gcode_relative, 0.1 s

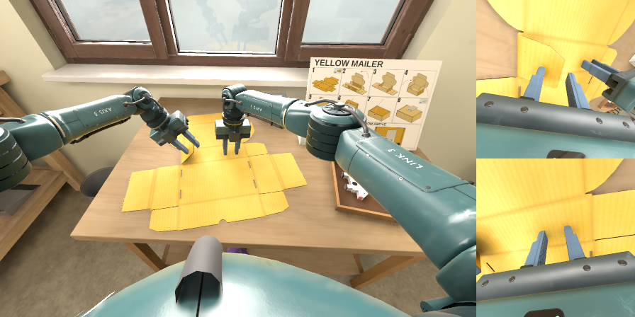R 608 -56 776, -1 8 -100, 3 -100 -9, 30. L 604 79 817, 2 -51 -86, 2 -86 51, 36. Base. Head -8 46. Camera 106 -11 1257, 69 -10 -72, -14 -99 0

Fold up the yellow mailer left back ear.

T2 G91 G1 X0.3 Y-1.3 Z-10.5 A2.3 B0.0 C0.0 S36.3
